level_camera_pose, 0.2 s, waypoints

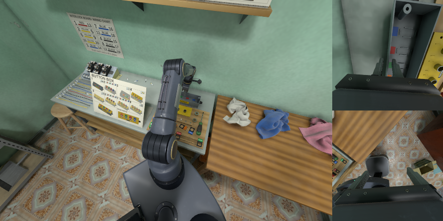R 469 383 -77, 0 100 0, 50 0 -86, 110. L 158 739 685, -1 100 -2, -34 -2 -94, 24. Base. Head 60 55. Camera 1558, 0 82 57, 100 0 0
R617596231500600500550500414110 L540685421499600498466498406024 B500500500 E500500

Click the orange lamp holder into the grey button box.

L540685421499600498466497406024
